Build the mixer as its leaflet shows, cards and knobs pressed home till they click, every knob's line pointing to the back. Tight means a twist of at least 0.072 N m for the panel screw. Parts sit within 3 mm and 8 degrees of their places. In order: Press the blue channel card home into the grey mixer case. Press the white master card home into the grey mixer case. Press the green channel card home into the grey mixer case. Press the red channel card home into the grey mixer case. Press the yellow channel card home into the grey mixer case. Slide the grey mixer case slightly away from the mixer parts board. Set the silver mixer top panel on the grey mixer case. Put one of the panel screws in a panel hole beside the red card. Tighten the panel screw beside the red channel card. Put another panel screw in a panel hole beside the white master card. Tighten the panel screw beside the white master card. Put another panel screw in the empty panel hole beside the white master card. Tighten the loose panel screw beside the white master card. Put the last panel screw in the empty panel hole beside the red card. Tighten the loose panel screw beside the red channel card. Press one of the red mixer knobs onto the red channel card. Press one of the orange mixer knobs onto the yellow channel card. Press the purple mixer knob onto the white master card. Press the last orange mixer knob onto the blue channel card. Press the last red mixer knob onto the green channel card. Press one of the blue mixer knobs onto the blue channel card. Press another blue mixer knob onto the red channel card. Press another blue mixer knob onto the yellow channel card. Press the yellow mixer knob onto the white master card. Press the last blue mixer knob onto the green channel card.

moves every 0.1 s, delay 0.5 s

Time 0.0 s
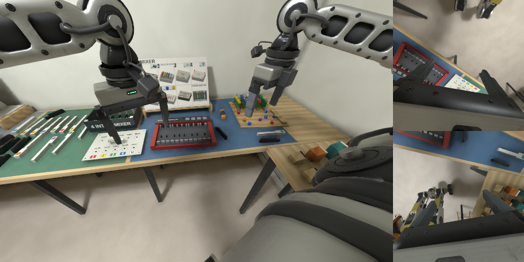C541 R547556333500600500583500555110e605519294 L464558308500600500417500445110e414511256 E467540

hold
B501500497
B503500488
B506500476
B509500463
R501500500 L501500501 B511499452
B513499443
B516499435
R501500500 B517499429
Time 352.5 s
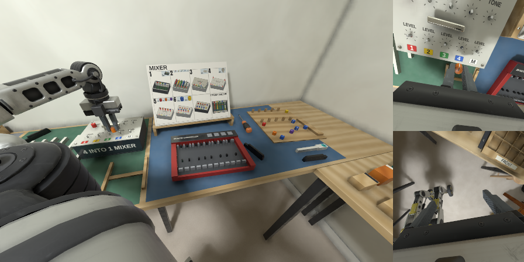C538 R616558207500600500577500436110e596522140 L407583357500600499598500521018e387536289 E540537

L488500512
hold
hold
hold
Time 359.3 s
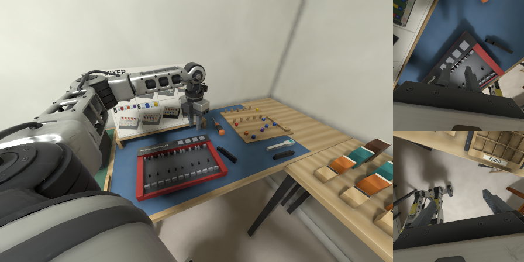C538 R616558206500600500577500436110e596522139 L495585360500600500574500433032e435536335 E540537

B528499466
R499499500 B516500481
L498499499
L497499500500499500500
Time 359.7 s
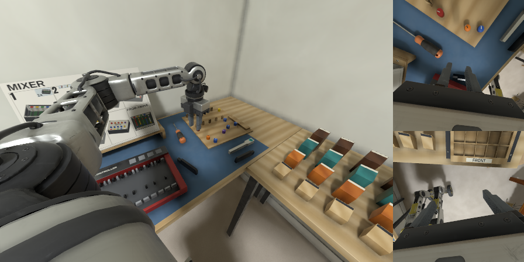C538 R616558206500600500577500436110e595522139 L495585360500600500573500432032e430536330 E540537

hold
hold
L501501500
hold
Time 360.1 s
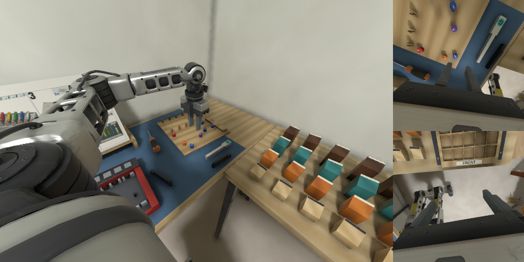C538 R616558206500600500577500436110e595522140 L495586360500600500573500432032e429536330 E540537

R500500500
hold
hold
hold
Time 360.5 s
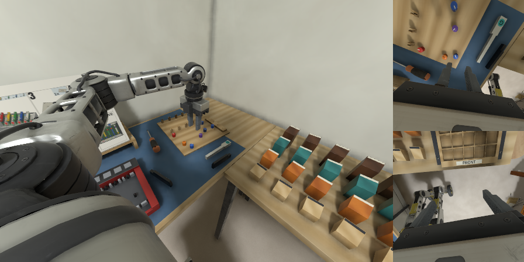C538 R616558206500600500577500436110e595522140 L495585360500600500574500433032e429536330 E540537

L505500512500498500500
L511500526500495500500
L516501540500492500500
L518504545501492500500
L513515534501494500500
L507526519501496500500
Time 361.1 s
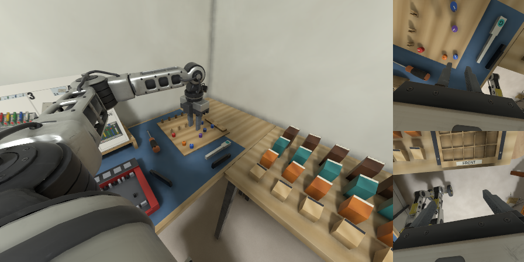C538 R616558206500600500577500436110e596522140 L495585360500600500574500433032e429537330 E540537

L502533508
L501534502
L500530500
L500524500
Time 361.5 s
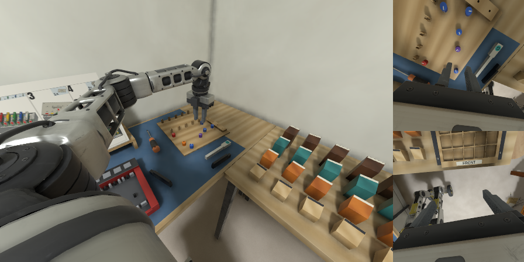C538 R616558206500600500577500436110e595522140 L502588378500600499581500441032e444537334 E540537

L500514500
L500505500
hold
hold
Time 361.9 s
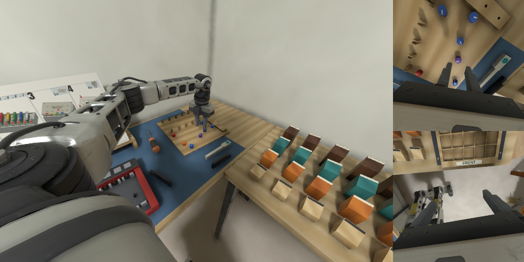C538 R616558206500600500577500436110e595522140 L503602380500600500582500443032e447543335 E540537

hold
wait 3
L499507499500507500500
L498515499500513500500
L498518500499511500500
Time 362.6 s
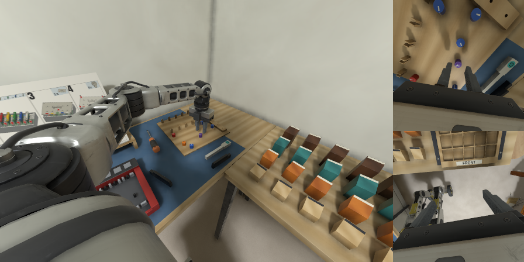C538 R616558206500600500577500436110e596522140 L503605380500600500582500443032e447544334 E540537

L500516500
L501510500
hold
hold
L500500500500500500468
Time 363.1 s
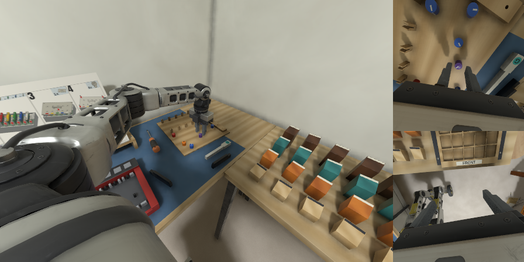C538 R616558206500600500577500436110e596522140 L502609379500600500575500434032e446545334 E540537

hold
hold
hold
hold
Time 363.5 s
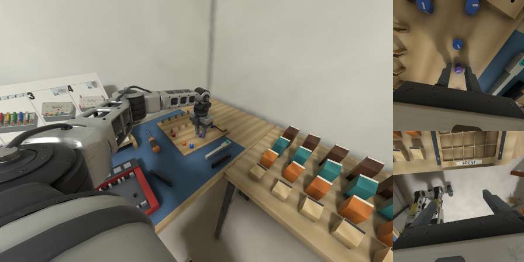C538 R616558206500600500577500436110e596522140 L502613380500600500574500432032e447547334 E540537

hold
L500488500
L500475500500503500500
L500462500500515500500
L499453498500529500500
L494447494500540500500
L487448487500545500500
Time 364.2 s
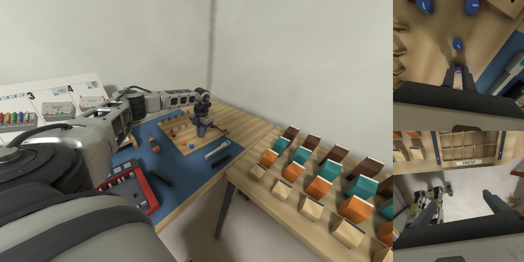C538 R616558206500600500577500436110e596522140 L502613380500600500574500432018e448547334 E540537

L473465472500541500500
L460486459500534500500e445494484
L453498452499529500500e440498477
L453501450498527500500e443500471
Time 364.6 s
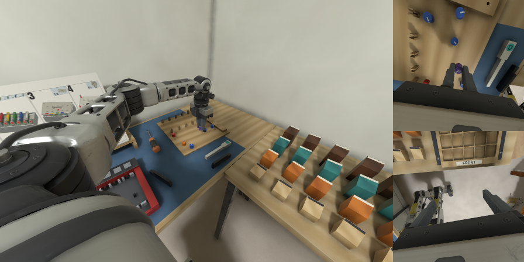C538 R616558206500600500577500436110e595522140 L502595379500600500551500414018e444539334 E540537

L453502450499526501500e446500466
L453501450499526501500
L452501450499526500500
L452501450499526500500
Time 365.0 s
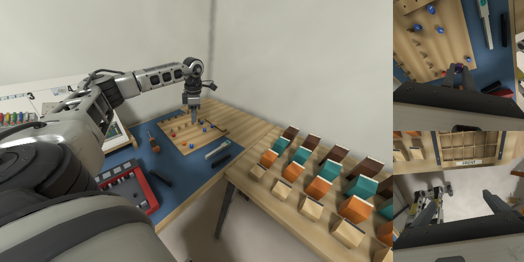C538 R616558206500600500577500436110e595522140 L491583369500600501502501400018e430536331 E540537

L455501452499525501500e459501446
L459501456499523501500e468503446
L468501467499518500500e477503454
L479500478499512500500e486502467
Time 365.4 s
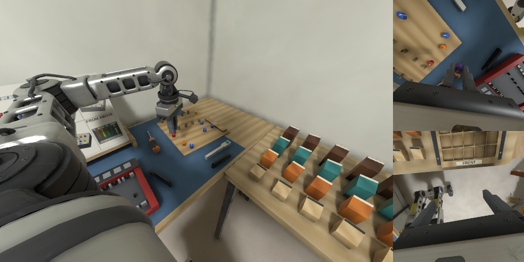C538 R616558206500600500577500436110e595522140 L472583348500600501463501407018e407536316 E540537

L490501489499506500500
hold
hold
L500500500
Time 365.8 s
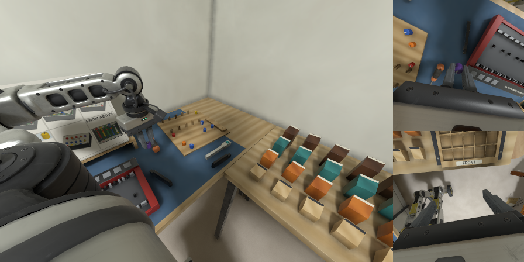C538 R616558206500600500577500436110e596522140 L451583326500600501429501429018e387536289 E540537

hold
B500500506
B502500517
B503500530
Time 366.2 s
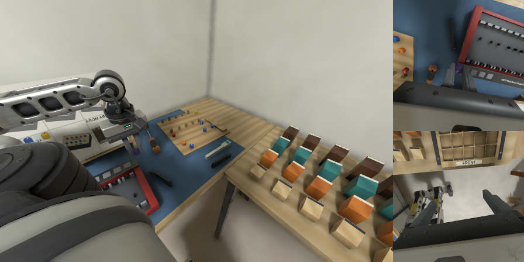C538 R616558206500600500577500436110e596522140 L447583322500600500424500435018e386536284 E540537

R500500501 B504500542
R500500501 L499500500 B505500552
R500500501 B506500561
B507501568
B507501574
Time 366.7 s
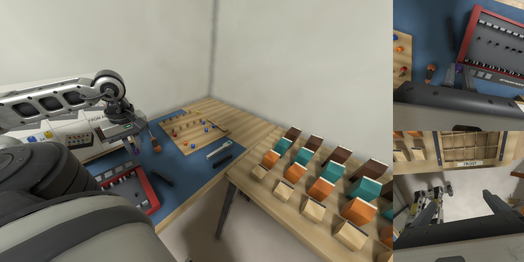C538 R616558206500600500577500436110e597522142 L447583322500600500424500435018e385536283 E540537

L499500500 B508501577
B508500578
R500500501 B508500577
B507500575
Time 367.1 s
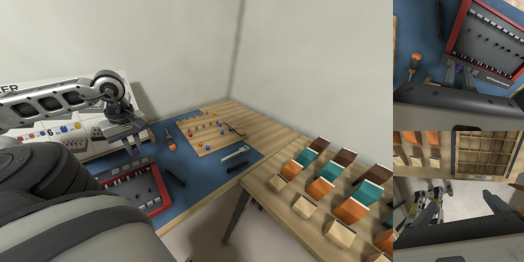C538 R616558207500600500577500436110e596523140 L447583321500600500424500435018e385536284 E540537

B507501570
B506501563
B505500554
R500500499 B504500544
